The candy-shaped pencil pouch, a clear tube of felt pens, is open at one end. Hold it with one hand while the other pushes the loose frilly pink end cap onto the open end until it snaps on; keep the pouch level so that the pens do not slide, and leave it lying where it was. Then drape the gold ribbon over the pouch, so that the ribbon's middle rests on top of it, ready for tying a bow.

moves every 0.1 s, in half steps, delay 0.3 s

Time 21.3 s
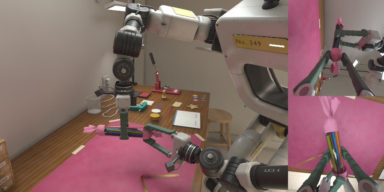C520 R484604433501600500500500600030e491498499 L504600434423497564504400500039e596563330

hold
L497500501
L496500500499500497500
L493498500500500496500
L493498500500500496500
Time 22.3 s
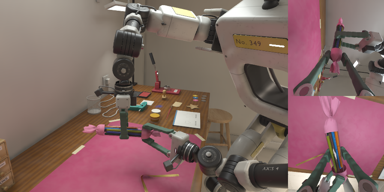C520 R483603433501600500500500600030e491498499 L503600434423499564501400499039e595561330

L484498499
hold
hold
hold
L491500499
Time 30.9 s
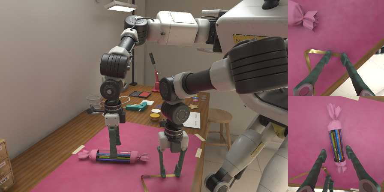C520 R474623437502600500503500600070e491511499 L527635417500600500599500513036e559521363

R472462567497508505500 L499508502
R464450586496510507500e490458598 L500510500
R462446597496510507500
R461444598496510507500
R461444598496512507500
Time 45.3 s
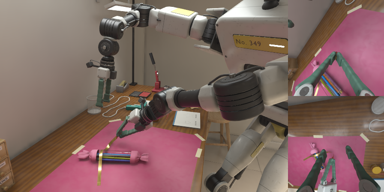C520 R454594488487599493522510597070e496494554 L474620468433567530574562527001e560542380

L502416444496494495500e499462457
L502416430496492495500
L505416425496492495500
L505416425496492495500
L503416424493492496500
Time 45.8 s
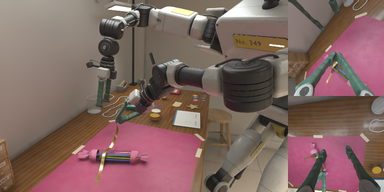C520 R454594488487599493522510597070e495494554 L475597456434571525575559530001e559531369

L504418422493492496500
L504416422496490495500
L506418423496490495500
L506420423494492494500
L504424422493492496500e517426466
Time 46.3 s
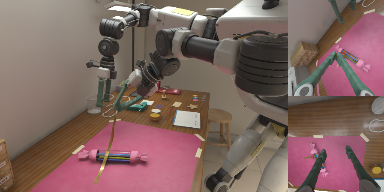C520 R454594488487599493522510597070e495494554 L476574435435574518574558534001e561516357

L504434419495492497500e525414461
L505446418495492497500e527428461
Re499500502 L505460413494492498500e531438463
L504468412493492500500e535446460
L504474412493492500500e534460462
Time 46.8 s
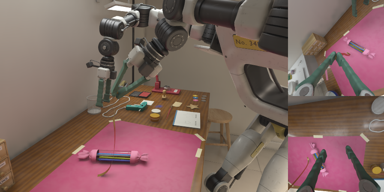C520 R454594488487599493522510597070e495494554 L477556414436576510573557536001e566498346

L505476413494494498500
L505474418494494498500
L503478424493494500500
L503486447496494500500
L502498475
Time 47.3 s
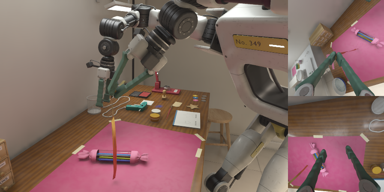C520 R454594488487599493522510597070e495495554 L479548391436577501571559538001e575488336

L501516510503498499500
L502532537504498500500
L503544559507498500500
L503548570510500499500
L502552575512500500500
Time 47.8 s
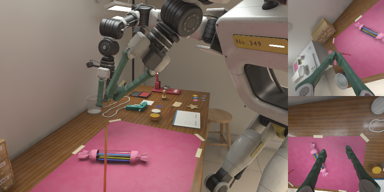C520 R454594488487599493522510597070e495495554 L479549387436577499570559540001e576489334

L503554573512500500500
L503556573512500500500
L503556573511498498500
L504560571511498498500
L504564571511498498500
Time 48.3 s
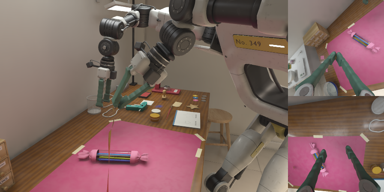C520 R454594488487599493522510597070e495495554 L480563407436577506570555546001e569499341

L504568571512498496500e479562534
L504570571512498496500
L504572571512498496500
L504570569510498495500
L506570565510498495500
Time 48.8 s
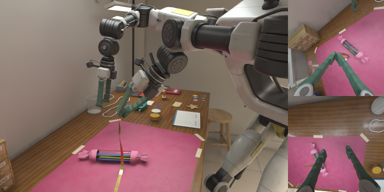C520 R454594488487599493522510597070e495495554 L481581426439578513571547552001e563513351

L504568562509496496500
L504568557509496496500
L505568555508498495500
L506566554508498495500
L504564553508498495500
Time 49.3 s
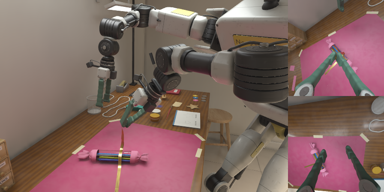C520 R454594488487599493522510597070e495495554 L482600443442579518571539558001e559526363

L505562548508498495500
L504558543505500496500
L504552535504500498500
L502544527
L502542523503500499500
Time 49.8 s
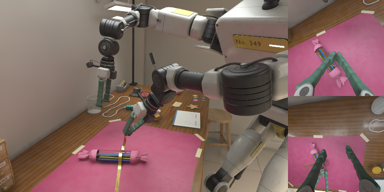C520 R454594488487599493522510597070e495495554 L483617457446581522572532562001e559537374

L500538522
L501536517
L500530514502502501500
L501522513503502499500
L500512507
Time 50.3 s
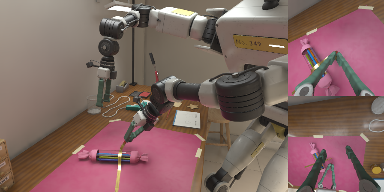C520 R454594488487599493522510597070e495495554 L484628463446581523572530562001e560544380

L501504503
hold
L500500500
hold
hold
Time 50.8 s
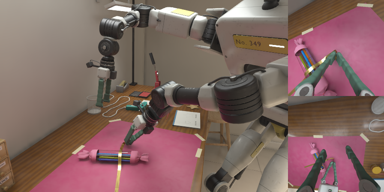C520 R454594488487599493522510597070e495495554 L484631465447581525573529562001e561546382

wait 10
L500500500500500500534
hold
hold
hold
hold
hold
hold
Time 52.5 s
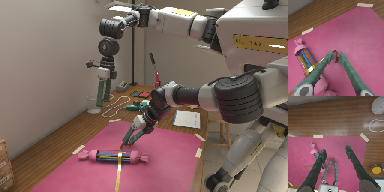C520 R454594488487599493522510597070e495495554 L484631465447581525573529562034e561546382

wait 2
L500496500
L500488500
L500472500
L501458498
L504442498
L508426498e498484485
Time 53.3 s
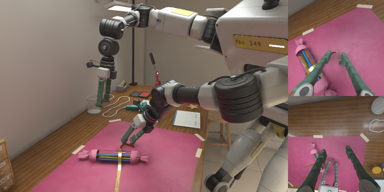C520 R454594488487599493522510597070e495495554 L484628465446581525573529562035e560544381

L509420496e498486485
L509424494e496478488
L506438494
L506458499
L504480500
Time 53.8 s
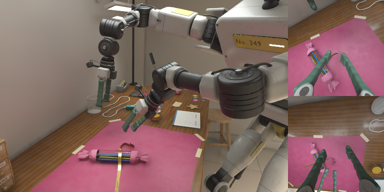C520 R454594488487599493522510597070e495495554 L486609464446581525573529562035e559539377

hold
hold
hold
hold
hold
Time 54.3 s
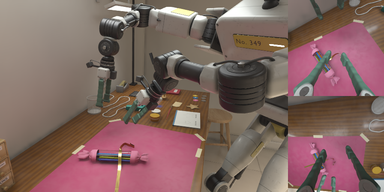C520 R454594488487599493522510597070e495495554 L486604463446581525573529562035e558536377

hold
hold
hold
hold
hold
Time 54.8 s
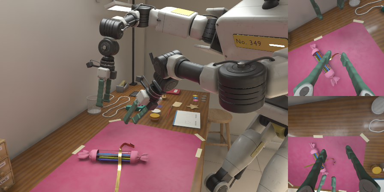C520 R454594488487599493522510597070e495495554 L486604463447581525573529562035e558536377

hold
hold
hold
hold
hold
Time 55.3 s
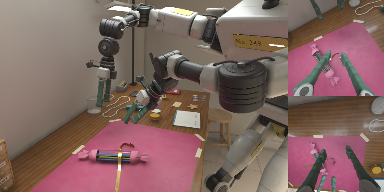C520 R454594488487599493522510597070e495495554 L486604463447581525573529562035e558536377

done
